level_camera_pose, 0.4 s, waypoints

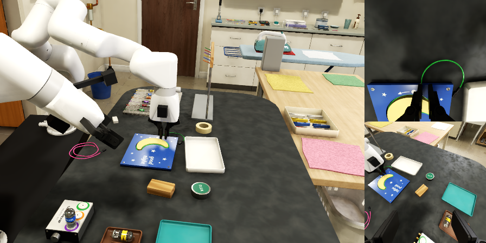R -145 330 601, 63 71 32, 45 0 -89, 89. L -39 527 973, 0 100 0, 99 0 -10, 10. Camera 1412, 2 44 90, 100 -5 0
R464583400563571532545500411089 L490632493500600500599500490010

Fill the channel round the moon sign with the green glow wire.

L491630493500600500598499478010
